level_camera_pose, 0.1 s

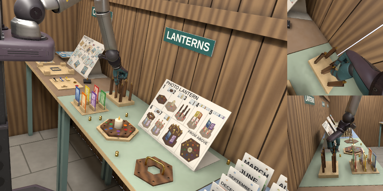R -86 515 1440, 2 100 3, 45 -4 89, 0, tips 15 35 124, 16 54 126, 6 43 68, -10 40 61, -20 37 57. Base. Camera 646, 6 37 93, 99 -16 0
R478629610502600503545496589000t500500500i500500500m500500500r500500500l500500500 B500500500

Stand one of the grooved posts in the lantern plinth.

R479617610t502517494i503483493l501500500
